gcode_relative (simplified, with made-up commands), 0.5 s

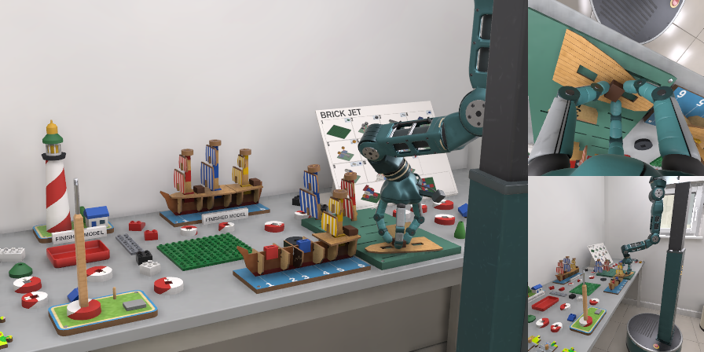R 286 61 801, 1 0 -100, -10 100 0, 26, tips 0 -20 152, 19 11 152, -20 11 152. Base. Camera -1090 768 1342, 93 -26 -25, -27 -96 1

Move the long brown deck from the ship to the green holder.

G91 G1 X0.6 Y0.4 Z-1.8 A0.0 B0.0 C0.0 S11.4
M100 (thumb) 0.0 -2.3 1.0
M100 (index) 4.5 0.5 1.4
M100 (middle) -5.3 1.9 1.8
